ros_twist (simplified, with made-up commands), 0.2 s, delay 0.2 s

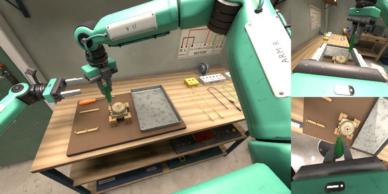R 551 37 264, 0 0 -100, 50 -86 0, 21. L 619 152 258, 0 -100 2, -100 0 0, 75. Base. Camera 136 -20 582, 71 -19 -68, -26 -97 0

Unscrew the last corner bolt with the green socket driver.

right_twist: {linear: {x: -0.002, y: 0.002, z: -0.001}, angular: {x: 0.00, y: -0.01, z: 2.10}}
right_gripper: {position: 0.000}
left_twist: {linear: {x: 0.000, y: 0.000, z: 0.000}, angular: {x: 0.00, y: 0.00, z: 0.00}}
left_gripper: {position: 0.075}
cmd_vel: {linear: {x: 0.000, y: 0.000}, angular: {z: 0.00}}
